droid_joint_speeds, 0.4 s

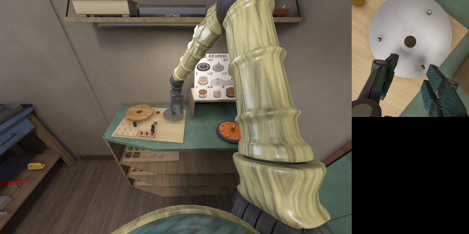R joints 139 17 -2 98 -17 -42 18, 766 -378 88, 0 1 -100, -30 -95 -1, 52. Torso joints 634. Camera 127 -40 614, 69 -36 -63, -46 -89 0

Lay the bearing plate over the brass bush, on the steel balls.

[-0.20, 0.00, 0.07, -0.30, 0.03, -0.11, -0.03, 0.54, 0.004]
